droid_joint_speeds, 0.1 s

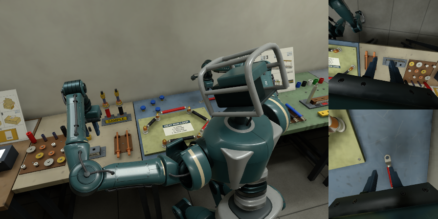R joints 109 47 -112 84 -76 83 -39, 525 -297 70, 0 1 -100, 95 -32 0, 33. L joints 153 72 -124 92 109 -116 -7, 371 449 267, 0 -1 -100, 43 90 -1, 33. Torso joints 270. Base. Camera -287 474 822, 69 -38 -62, -52 -85 -6

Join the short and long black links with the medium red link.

[-0.12, 0.27, -0.02, -0.15, -0.11, -0.06, -0.39, 0.70, 0.00, 0.00, 0.00, 0.00, 0.00, 0.00, 0.00, 0.70, 0.000, 0.000, 0.000, 0.00]
